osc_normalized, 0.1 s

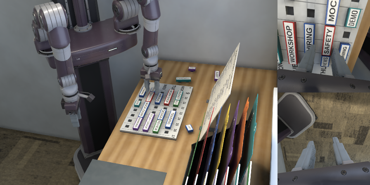R 317 -189 77, 0 0 -100, 90 -43 0, 42. L 238 217 45, 0 -1 -100, -72 -69 1, 39. Base. Camera 1584 -374 1106, -75 29 -59, 41 91 -8

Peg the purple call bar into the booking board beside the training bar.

[0.000, 0.000, 0.000, 0.000, 0.000, 0.000, 0.11, -0.051, 0.123, 0.001, 0.005, -0.012, -0.145, 0.11, 0.000, 0.000, 0.000]
